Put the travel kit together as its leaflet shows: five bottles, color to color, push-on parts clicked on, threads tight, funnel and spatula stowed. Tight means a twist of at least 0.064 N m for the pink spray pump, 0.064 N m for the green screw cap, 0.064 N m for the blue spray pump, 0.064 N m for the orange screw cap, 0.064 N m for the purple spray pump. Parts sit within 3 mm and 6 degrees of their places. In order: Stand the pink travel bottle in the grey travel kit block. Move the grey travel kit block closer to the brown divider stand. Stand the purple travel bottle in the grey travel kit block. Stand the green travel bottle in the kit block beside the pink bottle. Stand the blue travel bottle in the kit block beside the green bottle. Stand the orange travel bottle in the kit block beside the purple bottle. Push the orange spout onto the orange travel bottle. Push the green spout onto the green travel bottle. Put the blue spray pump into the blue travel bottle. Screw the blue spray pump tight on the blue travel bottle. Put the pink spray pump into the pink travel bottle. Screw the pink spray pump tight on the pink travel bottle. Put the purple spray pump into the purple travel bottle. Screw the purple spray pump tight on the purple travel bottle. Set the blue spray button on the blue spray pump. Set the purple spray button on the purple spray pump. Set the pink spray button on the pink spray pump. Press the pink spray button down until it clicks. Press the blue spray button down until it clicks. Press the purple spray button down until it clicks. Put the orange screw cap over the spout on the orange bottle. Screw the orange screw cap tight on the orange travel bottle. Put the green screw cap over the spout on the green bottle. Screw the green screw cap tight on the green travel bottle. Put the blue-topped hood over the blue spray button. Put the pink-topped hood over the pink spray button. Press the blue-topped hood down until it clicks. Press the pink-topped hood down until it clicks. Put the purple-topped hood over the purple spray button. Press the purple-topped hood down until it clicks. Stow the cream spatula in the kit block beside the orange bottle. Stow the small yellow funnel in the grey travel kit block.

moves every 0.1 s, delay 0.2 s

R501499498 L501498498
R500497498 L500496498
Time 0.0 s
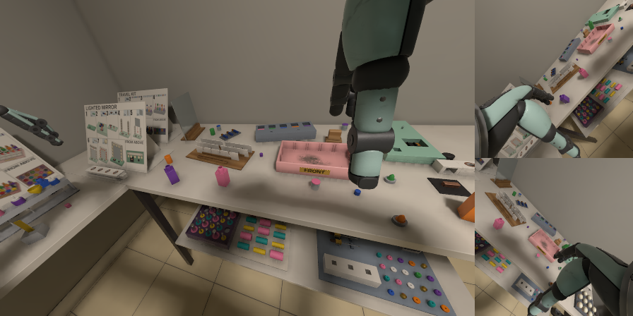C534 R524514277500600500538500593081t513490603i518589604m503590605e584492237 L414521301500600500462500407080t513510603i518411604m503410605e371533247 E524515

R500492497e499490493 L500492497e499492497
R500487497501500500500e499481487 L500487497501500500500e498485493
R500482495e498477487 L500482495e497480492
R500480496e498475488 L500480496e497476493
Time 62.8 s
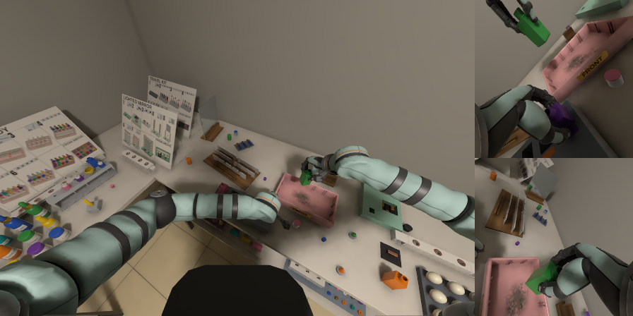C547 R572620341500600500482500598027t514518605i520557605m506557605e629573266 L537651322499600500457500410042t512488604i520433605m506433605e453596295 E500545

L499478499
L498468499e497489508
R497498499 L494463500e494487510
R490500499500502500500 L479470503500498500500e481491508
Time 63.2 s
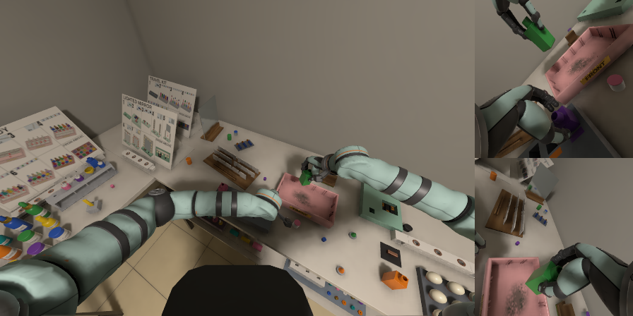C547 R572620341500600500482500598027t514518605i520557605m506557605e629573266 L537642322499600500457500410042t512488604i520433605m506433605e452594297 E500545

R481502498500505499500 L462481507500497500500e466495505
R471503498501508499500 L453487508500497500500e458496501
R462504499501509500500 L449490509500496500500e456495498
R456506498500510500500 L448492509500496500500e455493496
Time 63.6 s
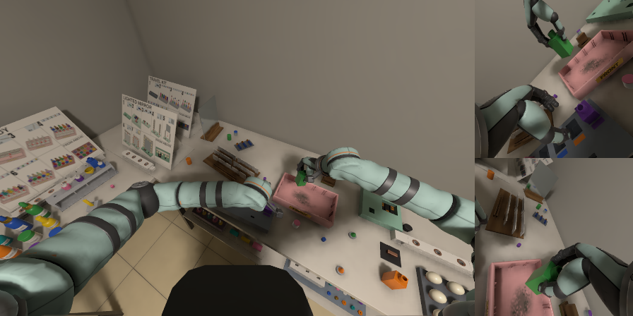C547 R566622341500600500488500599027t514518605i520557605m506557605e626576269 L525633325499600500460500409042t512488604i520433605m506433605e443591299 E500545

R454507498500512500500 L449493508500496500500e456491494
R452507498501512500500 L450493508500496500500
R452507498501512500500t500514497m499494498 L451492509500496500500
R452507498500512500500 L450492509500496500500
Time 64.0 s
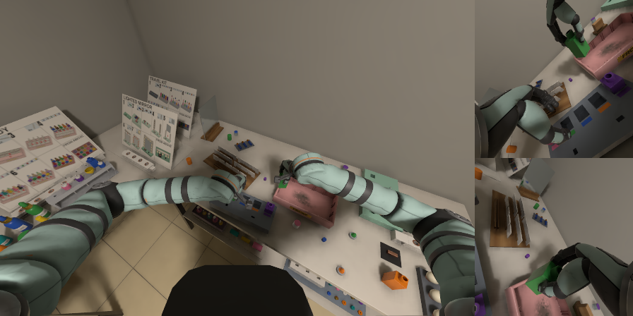C547 R548625341500600500505500600027t514518605i520557605m506557605e614587279 L504630329500600501465501406042t512488604i520433605m506433605e423588297 E500545

R453507498500512500500e449518518 L450492509499496500500
R453507498501512500500e447515514 L450492509499496500500
R453507498501512500500e445514509 L451492509500496501500
R453507497500512500500e444510505 L451491509500496501500
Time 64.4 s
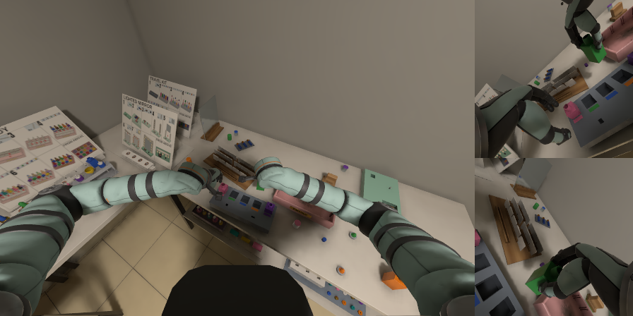C547 R526629341500600500523500597027t513518605i520557605m505557605e592597288 L482627333500600500471500404042t512488604i520433605m506433605e405582291 E500545

R456508497500511500500 L451491508500496500500
R465511498501509500500 L452491508500496500500
R476513499501506500500 L453492509500496500500
R488514499501503501500 L457492508500497500500
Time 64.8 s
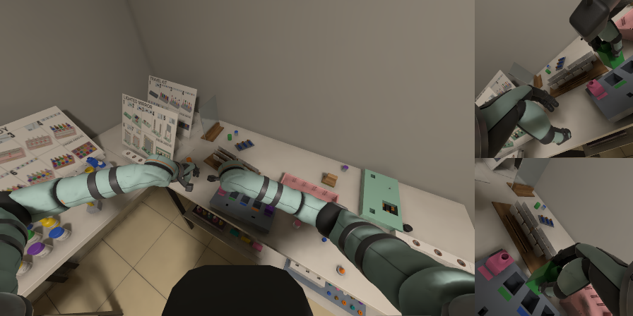C547 R506634340501600500540499592027t513518605i520557605m505557605e568602290 L460624337500600500477500403042t512488604i520433605m506433605e390573281 E500545

R498513499 L463493507500497501500
R502507499 L473494505
L482496503501498500500
L491497501
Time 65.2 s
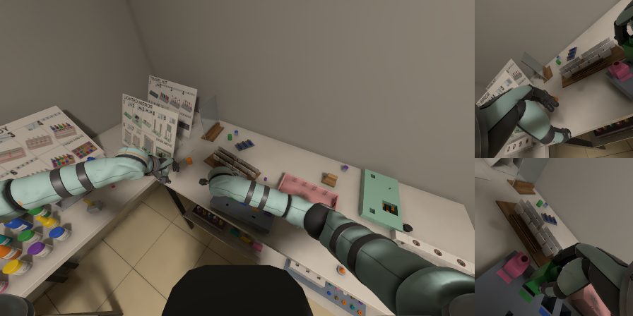C547 R502640340501600501544499590027t513518605i520557605m505557605e560602290 L441621341500600500481500402042t512488604i520433605m506433605e381564272 E500545

hold
hold
hold
hold
hold
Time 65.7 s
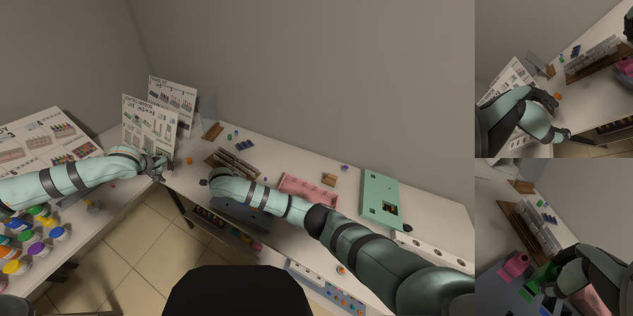C547 R501640340501600501544499590027t513518605i520557605m505557605e560602290 L437621342501600501483501402042t512488604i520433605m506433605e379562269 E500545

hold
R503499499 L502499499
hold
hold
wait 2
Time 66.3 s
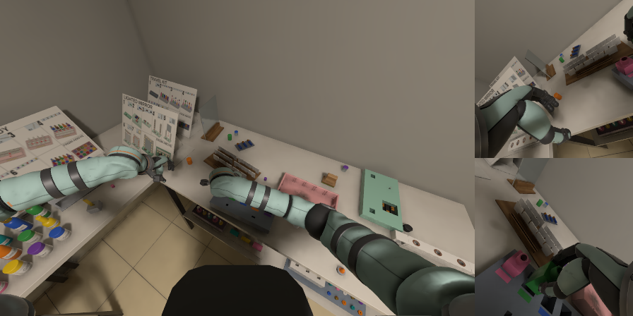C547 R502640340501600501544499590027t513518605i520557605m505557605e561603289 L438621342500600501483501402042t512488604i520433605m506433605e379562270 E500545

L501498498
hold
L501498499
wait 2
R501502498
R500505498
R500506498
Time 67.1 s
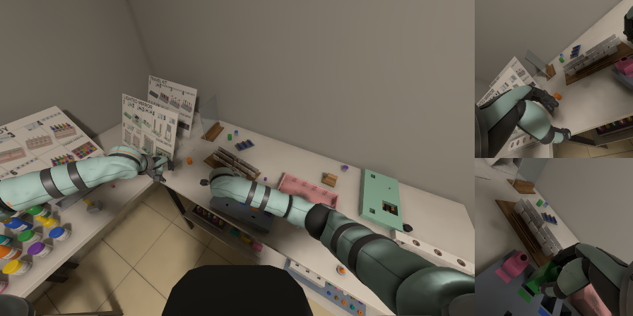C547 R502640340501600501544499590027t513518605i520557605m505557605e561603289 L438621342500600501483501402042t512488604i520433605m506433605e379562270 E500545

R501506499e502497503
R501509499
R501512499499499501500
R501513499
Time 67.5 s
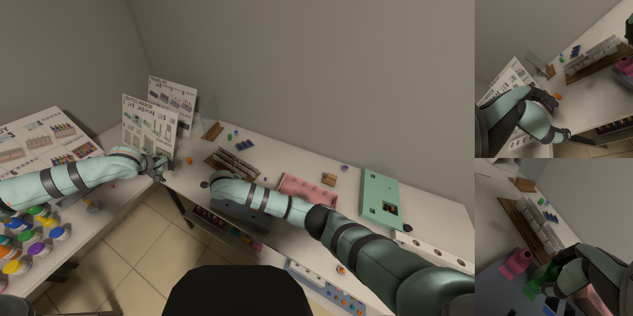C547 R502644340501600501544499590027t513518605i520557605m505557605e561602290 L438621342500600501483501402042t512488604i520433605m506433605e379562270 E500545

R501512499500500500500
R501506498
hold
hold
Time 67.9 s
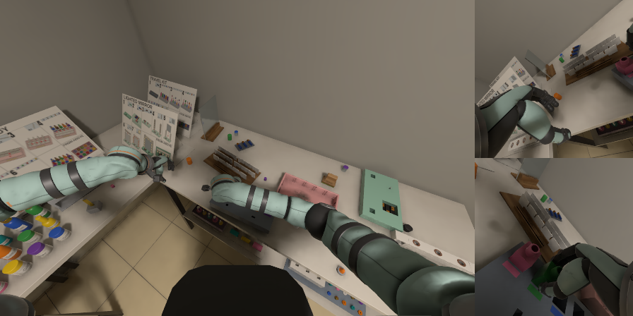C547 R502650340500600500543499590027t513518605i520557605m505557605e561603289 L438621342500600501483501402042t512488604i520433605m506433605e379562269 E500545

R501499499t501510498i499495499m500495499
Rt500504500i500498500m500498500
Rt500499500i500501500m500501500
Rt500499500i500501500
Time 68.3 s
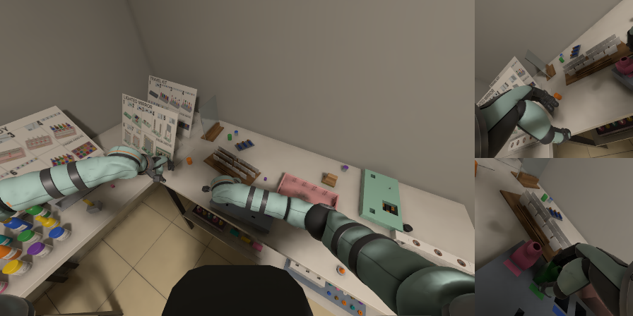C547 R502650340500600500543500590027t513518605i520558605m505558606e561603289 L438621342500600501483501402042t512488604i520433605m506433605e379562269 E500545

Rt500498500i500502500m500502500
Rt500498500i500502500m500502500
Rt500495500i500506500m500506500
Ri500507500m500507500
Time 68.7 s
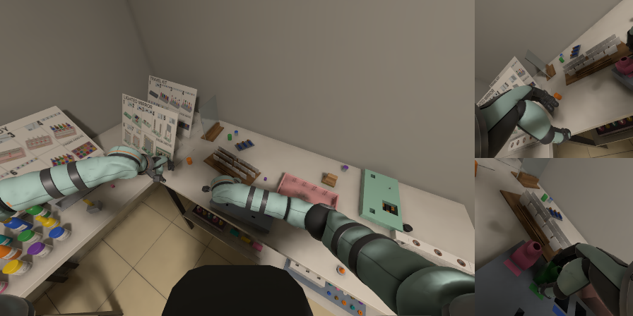C547 R502650340500600500543500590031t513516605i520560606m505560606e561603289 L438621342500600501483501402042t512488604i520433605m506433605e379562269 E500545

hold
hold
hold
Rt499500500
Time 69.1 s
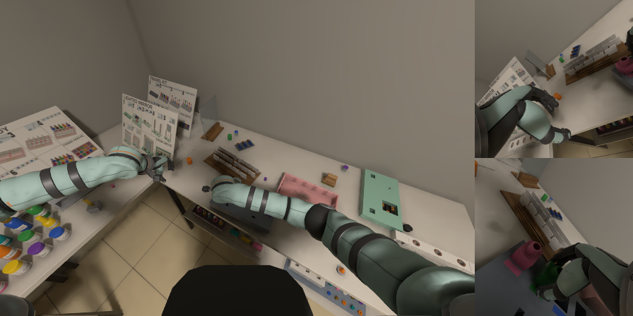C547 R502650340500600500543500590043t513511605i521567606m505567606e561603289 L438621342500600501483501402042t512488604i520433605m506433605e379562270 E500545

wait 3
R501489499
R501479499
R502469499e501497503
R505463499500499500500e503496503
R519465499500496500500e518498502
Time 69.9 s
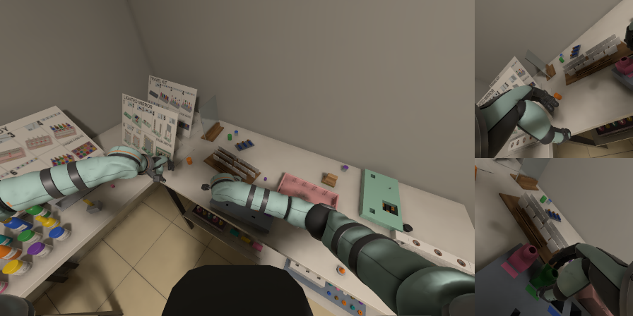C547 R502644340500600500543500590043t512511605i521567606m505567606e562602290 L438621342500600501483501402042t512488604i520433605m506433605e379562270 E500545

R533470499500492500500e534497502
R542475500500490500500e545495501
R547478501500489500500e549490499
R548479500500489499500e551486496
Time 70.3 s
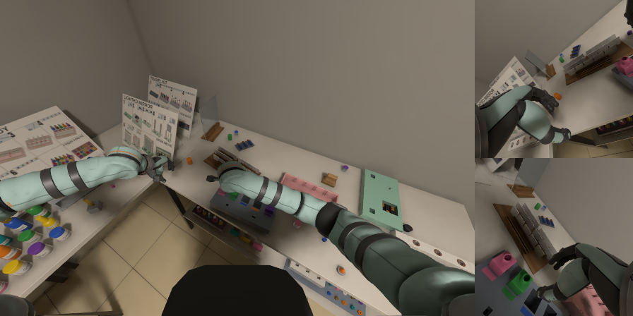C547 R510631340500600500537500593043t512511605i521567606m505567606e570602290 L438621342501600501483501402042t512488604i520433605m506433605e379562270 E500545

R546479500500489499500
R545479500499489500500
R546479500499488500500
R547479500500489500500
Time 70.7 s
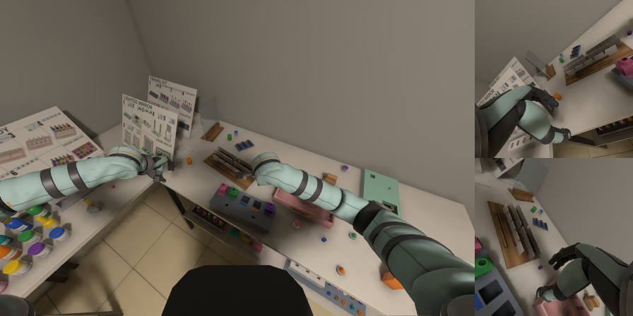C547 R532621341500600501518499598043t512511605i521567606m505567606e597594287 L437621342500600501483501402042t512488604i520433605m506433605e379562269 E500545

R547479500500489500500
R546479500500489500500
R545479500500489499500
R540481500500490499500
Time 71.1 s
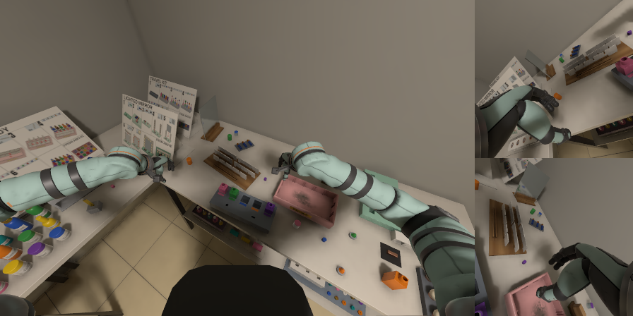C547 R550613341499600500503500600043t512511605i521567606m505567606e613587280 L437621342501600501483501402042t512488604i520433605m506433605e379562270 E500545

R535483500500491500500
R526487500499493500500
R518491500499496500500
R509495500500498500500
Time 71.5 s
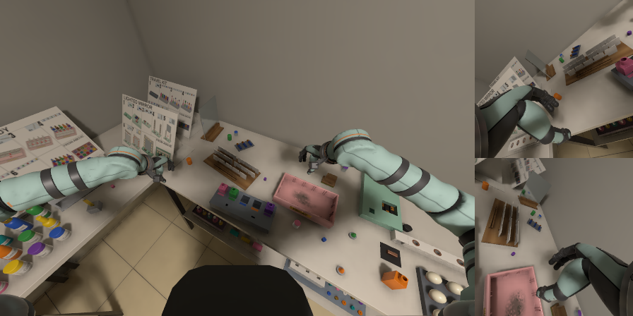C547 R568605341499600501487499599043t512511605i521567606m505567606e626576270 L437621342500600501483501402042t512488604i520433605m506433605e378562270 E500545

hold
hold
hold
hold
hold
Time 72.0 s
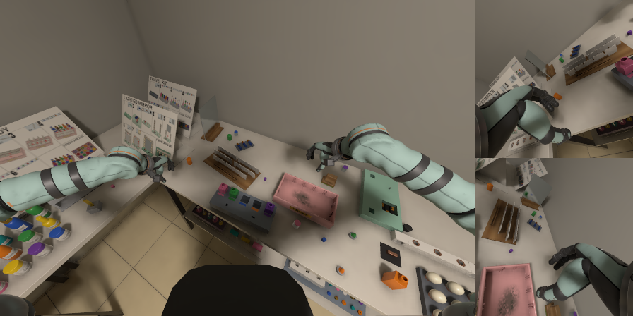C547 R573603342499600500483500598043t512511605i521567606m505567606e629573267 L437621342500600501483501402042t512488604i520433605m506433605e379562270 E500545

R499499499
hold
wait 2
B501502500
B504510500
